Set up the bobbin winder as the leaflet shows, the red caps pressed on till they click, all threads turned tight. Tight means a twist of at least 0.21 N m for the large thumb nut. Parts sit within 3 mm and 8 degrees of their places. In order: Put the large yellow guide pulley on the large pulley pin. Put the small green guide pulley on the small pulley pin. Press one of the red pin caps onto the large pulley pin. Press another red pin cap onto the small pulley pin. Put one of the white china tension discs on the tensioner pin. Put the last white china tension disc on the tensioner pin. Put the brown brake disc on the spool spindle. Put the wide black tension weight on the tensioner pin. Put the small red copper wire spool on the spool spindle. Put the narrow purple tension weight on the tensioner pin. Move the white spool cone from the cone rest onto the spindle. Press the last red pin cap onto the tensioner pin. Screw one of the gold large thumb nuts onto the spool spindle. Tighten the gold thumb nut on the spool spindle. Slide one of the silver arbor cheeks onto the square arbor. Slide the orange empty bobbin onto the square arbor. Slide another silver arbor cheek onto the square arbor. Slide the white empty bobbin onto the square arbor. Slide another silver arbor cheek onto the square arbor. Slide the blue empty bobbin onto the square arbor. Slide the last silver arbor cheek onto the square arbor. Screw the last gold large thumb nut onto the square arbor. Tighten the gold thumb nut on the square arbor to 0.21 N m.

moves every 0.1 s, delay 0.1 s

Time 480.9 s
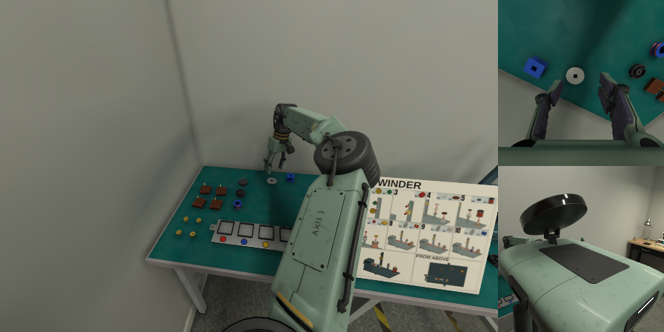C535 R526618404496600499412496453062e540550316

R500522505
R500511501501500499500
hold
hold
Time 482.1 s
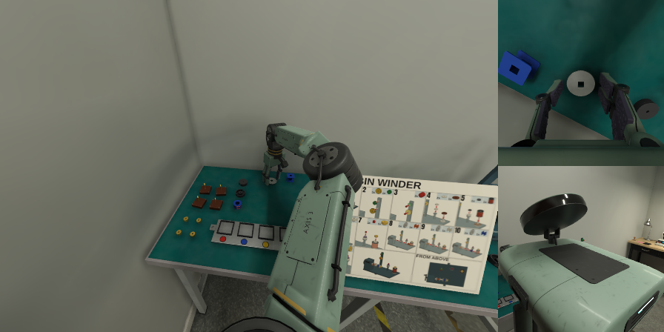C535 R526635406500600500412500453062e541556318

R500502500
R500500500
R500500500500500500478
hold
hold
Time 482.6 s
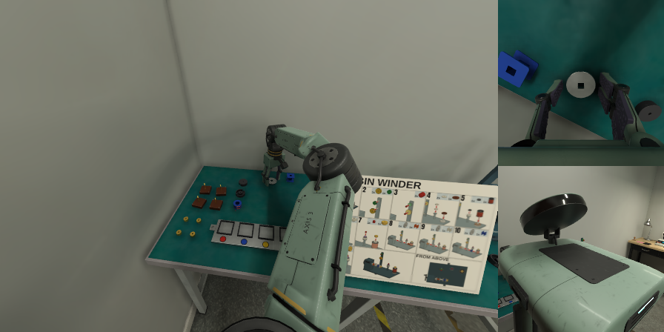C535 R526635406500600500412500453062e541556318

hold
hold
hold
hold
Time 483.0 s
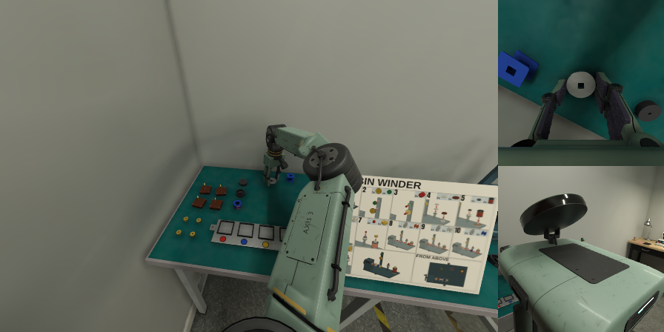C535 R526635406500600500412500453048e541556318

hold
hold
hold
R500491500
R500480500
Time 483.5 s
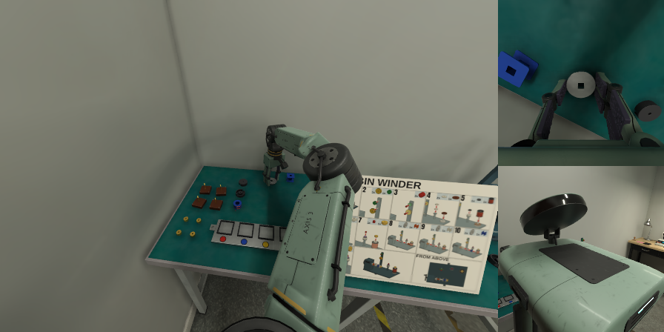C535 R526634406500600500412500453048e541556318

R501465499
R502456496
R507450490500501502500
R511450481499501504500e514479481
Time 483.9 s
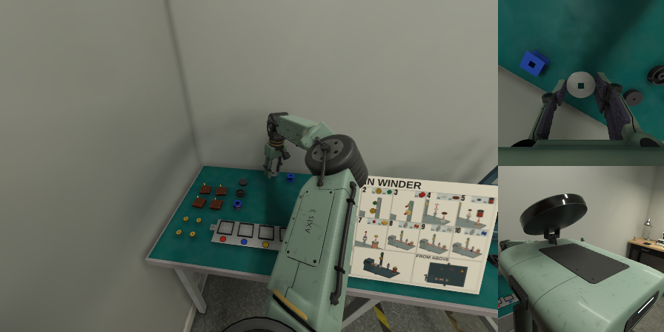C535 R527617404499600500412499453048e541548315

R516454473498502506500e523482475
R518458468498502507500e529487472
R520460466498502508500e532494470
R521461465498502508500e530496471
